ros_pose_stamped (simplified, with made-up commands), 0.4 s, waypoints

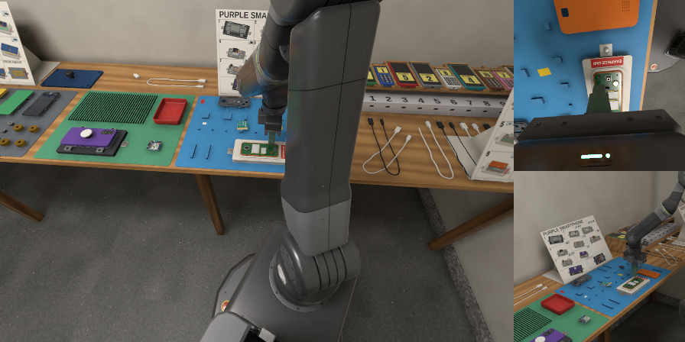R 369 253 51, 0 0 -100, -90 -43 0, 0. Base. Camera -106 37 597, 51 29 -81, 50 -87 0
pose: {position: {x: 0.3688, y: 0.2525, z: 0.0506}, orientation: {x: -0.845, y: 0.535, z: 0.000, w: 0.003}}
gripper: {position: 0.0000}
base: {forward: 0.0000, left: 0.0000, turn_left: 0.000}

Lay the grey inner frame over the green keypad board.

pose: {position: {x: 0.4191, y: 0.3372, z: 0.0616}, orientation: {x: -0.845, y: 0.535, z: -0.002, w: 0.004}}
gripper: {position: 0.0480}
base: {forward: 0.0000, left: 0.0001, turn_left: 0.000}
